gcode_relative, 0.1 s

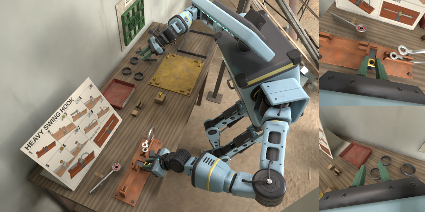R 550 -327 160, 80 14 -58, 18 -98 0, 35. L 592 305 53, 61 -35 -71, -50 -87 0, 21. Base. Camera 604 755 1001, -9 -63 -77, -99 14 1

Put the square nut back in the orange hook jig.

T2 G91 G1 X0.2 Y-0.4 Z-2.9 A0.0 B0.0 C0.0 S0.0
